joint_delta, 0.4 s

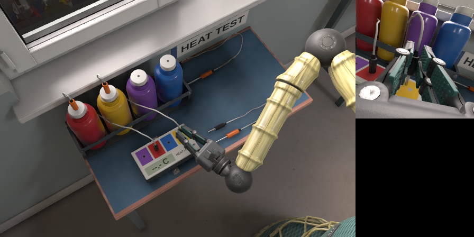R joints 99 20 66 124 -1 100 112, 728 82 133, 100 5 -1, 5 -100 0, 15. Torso joints 448. Base. Camera 449 388 1195, 28 -29 -92, -71 -70 0

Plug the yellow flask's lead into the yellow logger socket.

R496499496496495506501485
